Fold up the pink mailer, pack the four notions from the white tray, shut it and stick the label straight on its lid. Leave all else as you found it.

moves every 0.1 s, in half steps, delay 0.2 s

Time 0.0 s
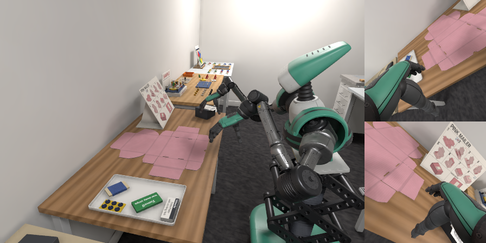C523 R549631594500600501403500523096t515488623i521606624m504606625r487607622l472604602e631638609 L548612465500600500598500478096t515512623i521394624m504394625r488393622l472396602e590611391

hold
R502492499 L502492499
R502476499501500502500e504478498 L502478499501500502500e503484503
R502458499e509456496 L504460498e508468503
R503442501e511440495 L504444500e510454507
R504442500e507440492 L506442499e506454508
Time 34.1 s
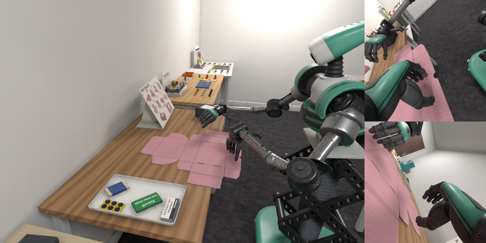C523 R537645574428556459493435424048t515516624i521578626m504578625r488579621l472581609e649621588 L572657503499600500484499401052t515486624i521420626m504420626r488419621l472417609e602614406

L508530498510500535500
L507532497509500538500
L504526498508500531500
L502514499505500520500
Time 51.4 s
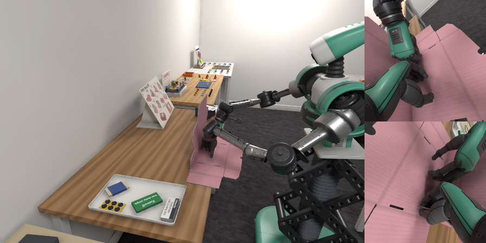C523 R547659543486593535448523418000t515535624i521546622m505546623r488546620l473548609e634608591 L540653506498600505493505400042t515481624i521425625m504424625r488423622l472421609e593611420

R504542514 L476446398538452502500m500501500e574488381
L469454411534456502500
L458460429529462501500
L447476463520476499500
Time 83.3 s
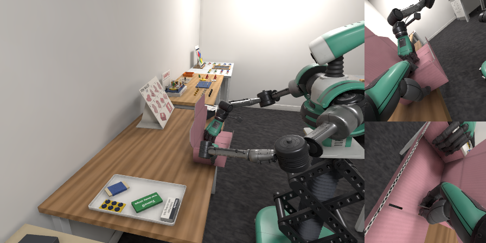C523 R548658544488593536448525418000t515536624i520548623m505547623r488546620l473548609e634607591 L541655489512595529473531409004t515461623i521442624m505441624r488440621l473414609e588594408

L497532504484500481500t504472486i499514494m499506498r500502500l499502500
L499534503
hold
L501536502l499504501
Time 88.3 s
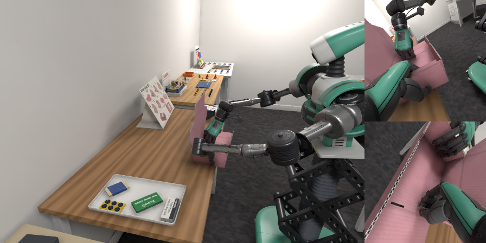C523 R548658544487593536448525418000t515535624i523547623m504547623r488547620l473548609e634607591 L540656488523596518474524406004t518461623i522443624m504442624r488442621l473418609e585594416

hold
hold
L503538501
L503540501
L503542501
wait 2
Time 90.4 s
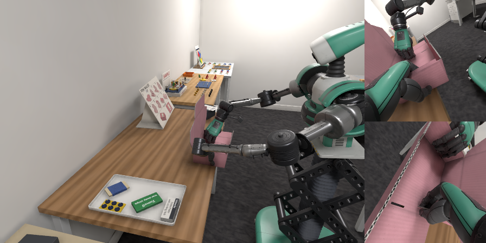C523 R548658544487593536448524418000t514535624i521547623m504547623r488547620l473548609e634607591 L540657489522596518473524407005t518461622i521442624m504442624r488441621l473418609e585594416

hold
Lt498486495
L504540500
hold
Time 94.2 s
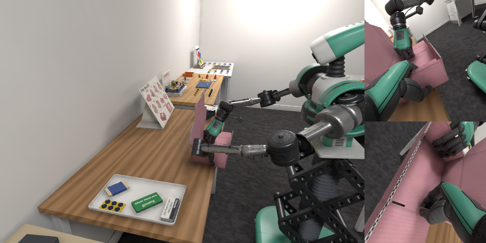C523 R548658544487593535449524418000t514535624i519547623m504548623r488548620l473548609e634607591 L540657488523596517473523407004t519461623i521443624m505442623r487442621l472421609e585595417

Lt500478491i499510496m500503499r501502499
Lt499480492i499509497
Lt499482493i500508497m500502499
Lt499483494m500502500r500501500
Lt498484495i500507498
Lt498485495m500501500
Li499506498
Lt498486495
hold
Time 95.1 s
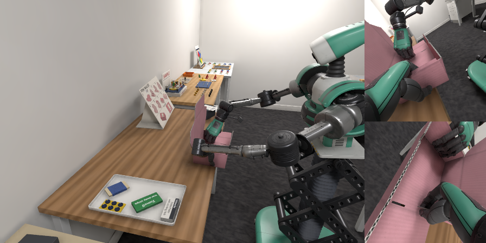C523 R548658544487593535449524418000t514535624i519547623m504548623r488548620l473548609e634607591 L539657488522596517473523407005t519462623i521443625m505442624r488442621l473420609e585595417

hold
L502542499t498487495i500505498
L502542499497496484500t498488496
L502542499495496480500
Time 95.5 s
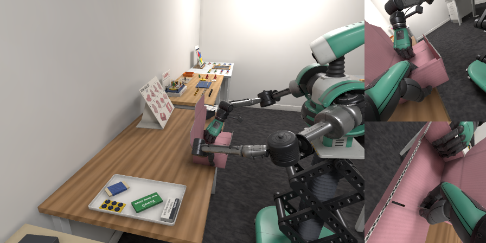C523 R548658544487593535449524418000t514535624i519547623m504548623r488548620l473548609e634607591 L539657488522596517473523407005t519462623i521443624m505442624r488442621l473420609e585595417

L502542499495494480500
L502542499495494480500i500504499
L501542497494494478500t497488496
L501542497494494478500
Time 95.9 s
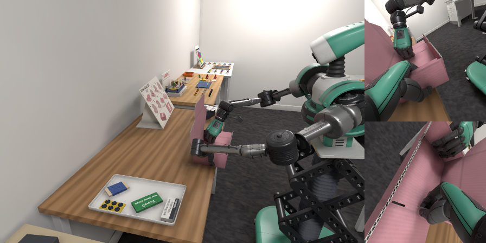C523 R548658544487593535449524418000t514535624i519547623m504548623r488548620l473548609e634607591 L539657488525595517473523406006t519463623i521443624m505442624r488442621l473420609e584595419

L501542497494494478500
hold
hold
hold
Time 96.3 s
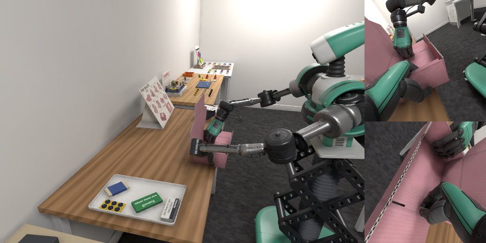C523 R548657544487593535449524418000t514535624i519547623m504548623r488548620l473548609e634607591 L539658488527595515473522406006t519464623i521444624m505443624r488443621l473421609e584595421

hold
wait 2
L503534496498494486500t499479492i499507497m500502499r500501500
L505526496500494491500t500474489i499510496m500503499r500502499l500502500
L505520496501492493500t499479492i499508497m500502499
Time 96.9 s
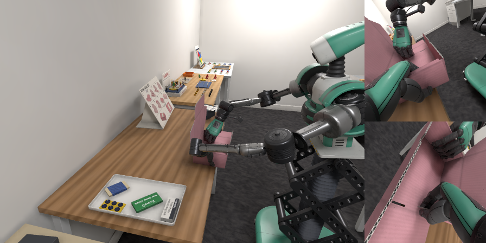C523 R548657544487593535449524418000t514535624i519547623m504548623r488548620l473548609e634607591 L539658488527595515473522406006t519464623i521444624m505443624r488443621l473421609e584595421

L505512496503492496500t499486495i500505498m500501499r500501500l500501500
L505504496504494498500t499495499i500502500m500501500l500499500
L505490496504494500500t500501500i501500500m500500499r501500500
L503458496504494500500t500501500i500500499m500499500r500499500l500498500
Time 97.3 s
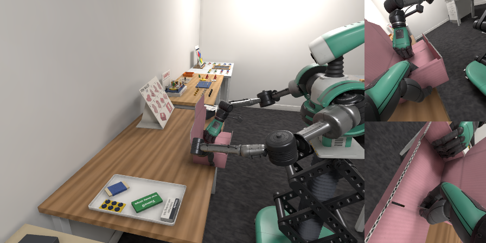C523 R547658544487593535449524418000t514535624i519547623m504548623r488548620l473548609e634607591 L539657488524596515473521406006t519463623i521443624m504442624r488443621l472421609e585595417

L503426496t500499499i500502499m500501499r500501500l500501500
L501406497504498498500t501499500i500501500m500501500r500500499l501500500
L503406501t501502500i500498500m500498500r500498499l500497500e496460478
L500412513496498502500t501504500i500495500m500495500r500495499l500496500
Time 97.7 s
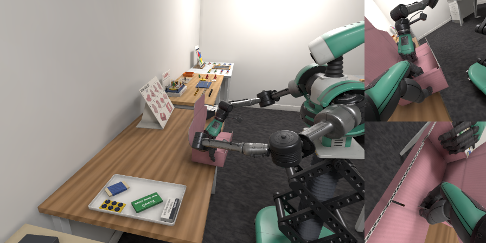C523 R547658544488593535449524418000t515535624i519548623m504547623r488547620l473548609e634607591 L540648488523596517475523406009t518465623i521442624m504441624r488441622l472421609e586592412

L500426533490494507500t501501499i500498499m500498499r500499499l500499500
Rt504529487 L502456559480490514500t498506500i500493500m500494500r500492500l500498500
L502486579475488518500t497505501i500495501m500496501r500495501l501500500
L503516581474490519500t496508501i500492501m500492502r500492501l500497500
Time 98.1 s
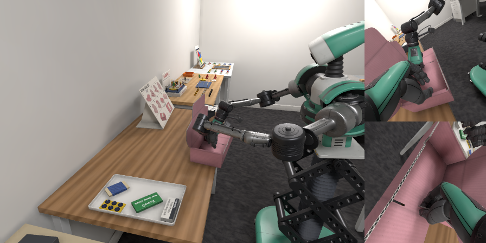C523 R547658544488593536448525418000t515535624i519548623m504547623r488546620l473548609e634607591 L540631492520597514477518404014t519468623i521439624m504438624r488438621l472418609e584584409

L502540570479490517500m500495501r500496500l500499500
L502566541487494510500t498506500i500495500m500495500r500495500l500498500e490510536
L501586515t499503500m500498500r500498500l500501500e499524521
L499596498t500505500i500496500m500496500r500496500l500499500e504534514
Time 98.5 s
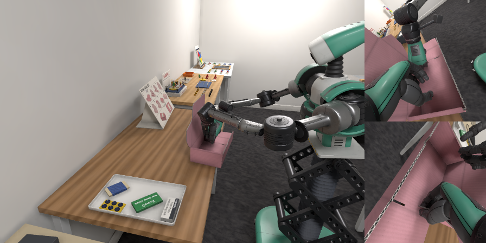C523 R548658544488593536448525418000t515535624i519548623m504547623r488546620l473548609e634607591 L540637507507600497483499401031t515476624i521430625m504430625r488429621l472415609e580581420

L501594497t500503500
L502580499t500503500i500497500m500496500r500497500l500499500
L501562502t500502500l500502500
L501542502l500504500
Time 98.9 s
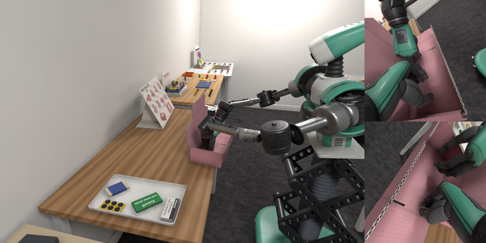C523 R547658544488593536448525418000t515535624i519548623m504547623r488546620l473548609e634607591 L540656506507600497483498401039t515480624i521426625m504426625r488425621l472414609e581589423

Rt503529487 L500530500l500504500
L500530496m499498502l500504500
Li500498501m499497503l500504500
Lm499496503
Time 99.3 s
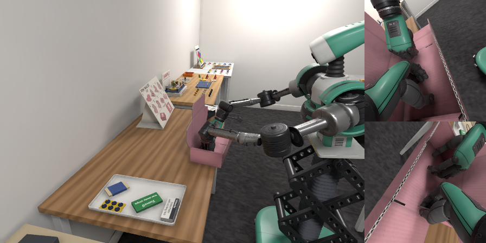C523 R548658545488593536448525418000t514535624i519548623m504547623r488546620l473548609e634607591 L540659507506600498483499401040t515482624i521426625m505427624r488425622l472419609e581591424

Lt500499501
Li500497501m499494503
Li500496501
L499534494m498493503
Li500496501
Lt499499500m498492503
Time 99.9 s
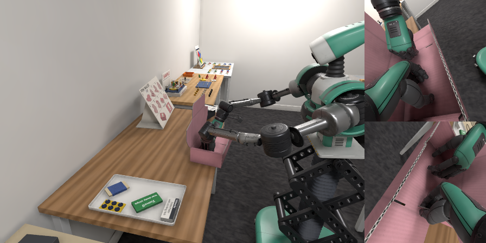C523 R548658544488593536448525418000t514535624i519548623m504547623r488546620l473548609e634607591 L540658507506600498483499401040t515482625i521427625m504427624r488425622l472422609e581591424

L500536496i500495500
Lm499492503
Li499494500
hold
L501536493m500492504
Rt502522492i500491496m501491494 Li500498501
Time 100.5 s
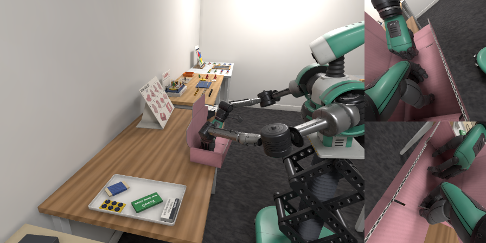C523 R548658544488593536448525418000t514535624i519548623m504547623r488546620l473548609e634607591 L539658507505600499483499401043t516482624i521424625m503426624r488425622l472422609e581591424

R497508499t501508498i500497499m500497498 Lt498498500i500499501m500491504
R497512499t500499500i500501500m500501500r500501500l500501500
R496514500t500499500r500502500l500502500 Lt497497500i500499500
R496506502t500501499r500501500l500501500 Li500501500
R504468505t501502499m500501500r500501500l500501500 Lm500490504
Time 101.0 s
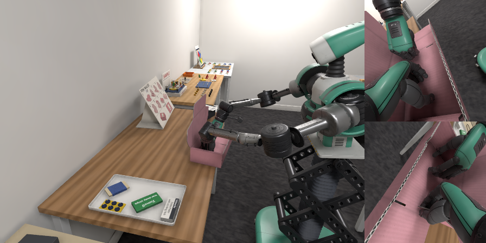C523 R548659544488593536448525418000t514532625i519548623m504547623r488547620l473549609e634607591 L539658507505600499484500401043t516482624i521423626m504426625r488425622l472422609e582591424

R512424507t501499499i500505501m500504500r500503500l500503500
R515402513495504503500t501493500i500514502m500514501r500514501l500513500 Lt496497500i500502500
R516418524488508503500t501497500i501508501m500511501r500509501l499508500
R517456545472518507500t500495500i501511501m500512501r500512501l500513500 Li500503499m500489504
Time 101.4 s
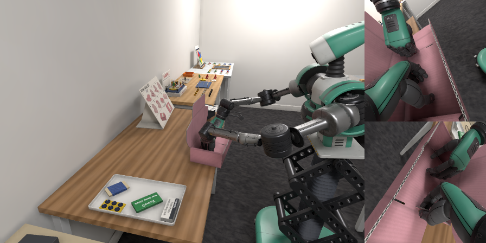C523 R550649545488593536448525418004t514531624i519551623m504550623r488549620l473551609e635604595 L539658507505600499484500401043t516482625i521423626m504426625r488425622l472422609e582591424

R519490564459524513500t500499500i501505501m500506501r499507501
R521512576454530515500t500494500i501510501m500509501r499510501l500511500
R522518578452532516500t500499501i501505501m500504501r500505501l500506500 Lt495497500
R521520576450532517500t500494500i501508500m500508500r500509500l500509500 Li500499500m501489504
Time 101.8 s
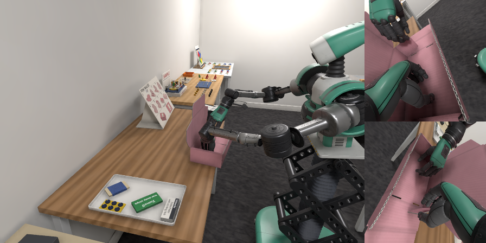C523 R555641554484597518437504423022t515526624i520563625m504564625r488563621l472565609e650604605 L539658507505600499484500401041t516482625i521426625m504426625r488425622l472422609e582591424

R518524576450532517500t500499500i500503500m500502500r500504500l500503500 Lm501488504
R509536565454528515500t500495500i500507500m500506500r500507500l500507500
R497554546462524514500e547508502 Lt494497499
R484568512479516508500
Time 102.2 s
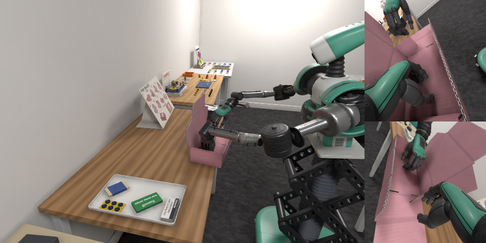C523 R559644566475597493425476439034t515522624i521571625m504571625r488571622l472574609e666602610 L539658507505600499484500401041t516481625i521425625m504425625r488425622l472422609e582591424

R476568478494508501500i500501500 Lm500488504
R484546452500504496500 Lt495498499
R498522441502506495500
R504510434504510494500t502498500
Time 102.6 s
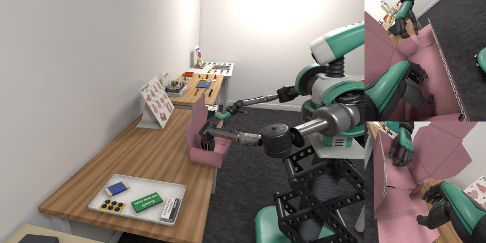C523 R557655569467592480420462454041t515519625i521575625m504575625r488575622l472578609e671607609 L539658507505600499484500401041t514481624i521425625m504425625r488425622l472422609e582591423

R498502426501514493500t507498501 Lt497499500
R486494420498522492500 Lt498498500m500486505
R475488419497532495500t521506502r500499500l500498500 Lm499484505
R463486422496538497500t521522502i500496500m500498500r500495500l500494500 Lt501494500m499481505
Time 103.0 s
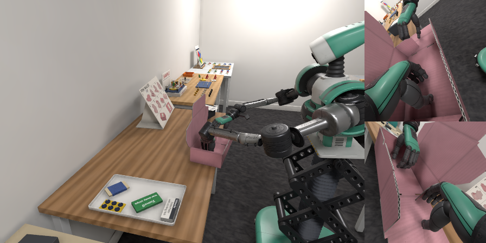C523 R557655557469594486415466459053t495507622i521575625m504575625r488575622l472578609e668613604 L539658507505600499484499401042t512484624i521425625m505429624r488425622l472422609e582591424

R456486430496538500500t521538499i500490498m500495498 Lt503492500i500499501m499479505
R463488447495528503500t522550495i499484497m500492498 L509536500t504490500i500497501m499478505
Rt512540490i500487496m500493498r500504500l501505500 Lt506488500m500477505
R493502499500504500500t502486503i500510502m500507502 Lt507489500m500477505
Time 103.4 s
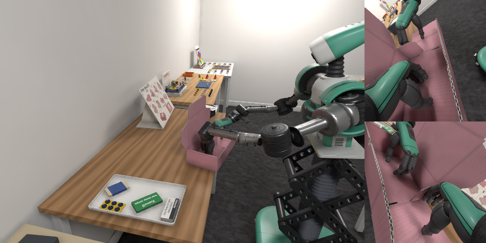C523 R553654547469595492408468478044t505513624i521570625m504573625r488571622l472573609e664623593 L538659507504600498484499401044t509487624i521427625m504431624r488425622l472422609e581591424

Rm500511503 Lt508489500m500477505
Rm500512503l500501500 Lm500477504
Rm501508501 Lt506492499i501499500m500477504
R499498494 Li501500500
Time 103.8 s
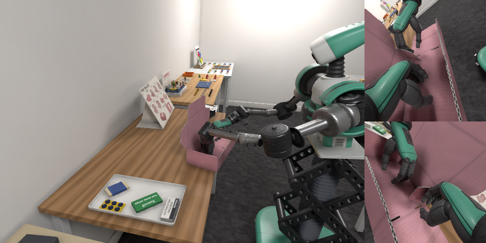C523 R550653544468595493407468484034t515524624i521573625m504574625r488575622l473578609e662626589 L539658507504600499484499401040t514480625i521424625m504426625r488425622l472422609e581591424

R514492478
R526480470500498500500 Lt503497500i500501500
R529456491500490500500 Lt502498500
R531436514500490504500m500501500 Lt501500500
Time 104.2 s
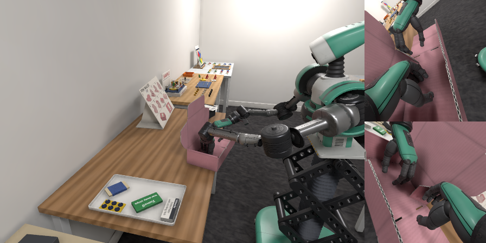C523 R553651541468595493407468484043t514519624i521575626m504578626r488575622l473578609e664627588 L538658507504600500484500401038t517477624i522424625m504425625r488425622l472422609e582591423

R552438515499506512500m500499500 Lt501501500i499501500
R576456502500528518500m500496500 Lt501502501
R591474490500544524500m500496499 Lt500503501m500479504
R589488487499550527500 Lt500503501
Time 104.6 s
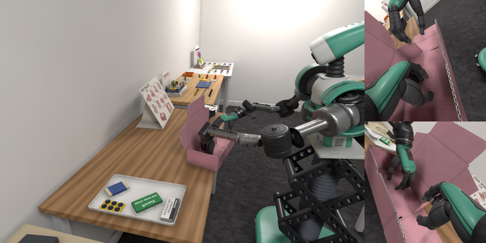C523 R562640541463593493409462484044t514518624i521575626m504579626r488575622l473578609e673626592 L539658507505600500484500401037t517477624i521425625m504425625r488425622l472422609e582591423

R581512488499552525500 Lt500505501
R563536492501544521500
R528564498502526513500 Lt499506501
R493576508502508504500 Lt499507501
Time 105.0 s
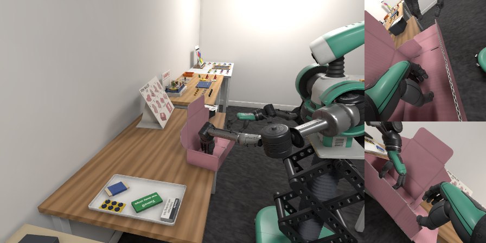C523 R579638540447584508417446515042t514518624i521575626m504575625r488575622l473578609e696633574 L539658507505600499484500401037t516477624i521425625m504425625r488425622l472422609e582591423

R463558520500496496500 Lt499508501m501480504
R448528525498488492500 Lt499509501
R438506523498482490500
R436500515498478490500e429490556 L507538497t498510501
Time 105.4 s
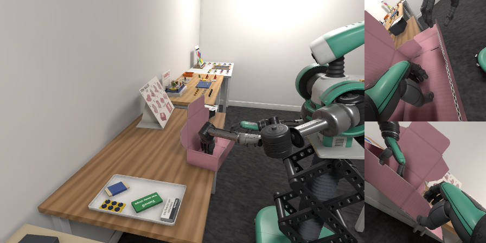C523 R577649542445583512419444518042t514518624i521575626m504575625r488575622l473578609e696634573 L539658507505600499484500401038t516478624i521426625m504425625r488425622l472422609e582591423

R436500504499476489500t501501500e424486554
R438500492498474487500 Lt498511501i501499500
R441500479498474487500 Lt498512501
R446500470498472487500 L506538495t497512501i501498500
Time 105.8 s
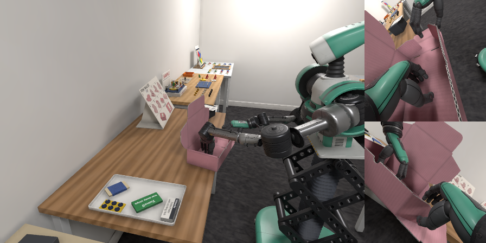C523 R567649544449586504414449508043t514517624i521575626m504575625r488575622l473578609e685632582 L539658507505600499484500401038t516478624i521426625m504425625r488425622l472422609e582591423

R454500460499472489500t502503500 Li500499500
R462502454501472488500 Lt497512501m501481505
R471504448501472488500
R480506443501474488500t502503500m498496500r501503500 Li500501500
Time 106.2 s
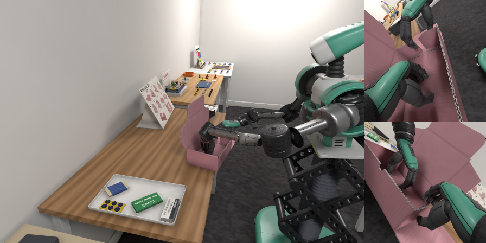C523 R557649536458590494410457489044t514517624i521575626m505577625r487573621l473578609e667628588 L539658507505600499484500401040t516480624i521424625m504425625r488425622l472422609e581591424

R492508437502476490500m498491498 Lt496512500
R502510444500482491500m499490498r501506501 Lm501480504
R502506466500490496500m500498500 Lm501480504
Rm501501500r500501500 Lt497508500m501480504
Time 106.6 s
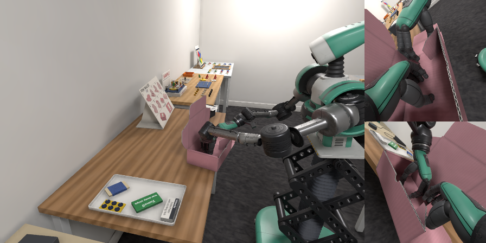C523 R554650526464593489411463474042t515519624i521575626m504576626r487575621l473578609e660627587 L539658508505600499484500401042t515483625i521425625m504426625r488425622l472422609e581591424

Rr500499500 Lt499502500i500501500m500491503
Lt501493500i500503500m500499501
Rt501499500 Lt502486498i499506499m500502500
Rr500499500 Lt502481498i499507499m500504500
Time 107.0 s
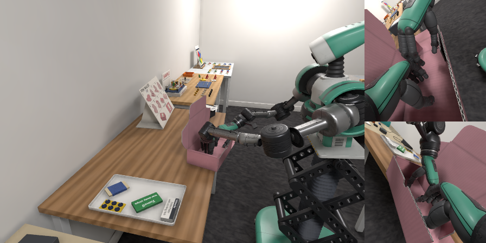C523 R555650522467594488411465470039t515521624i521575626m504575625r488577622l473577609e657627586 L539658507505600499484500401046t514486624i521426625m504425625r488425622l472422609e582591424

Rt501498500 Lt502482498
R494492512498504501500 Li500505499m500503500
R494472529499508503500t501498500 Lt501489499i500499500m500502501
R495458551500510504500t501498500e513480532 Lt501494499i500496500
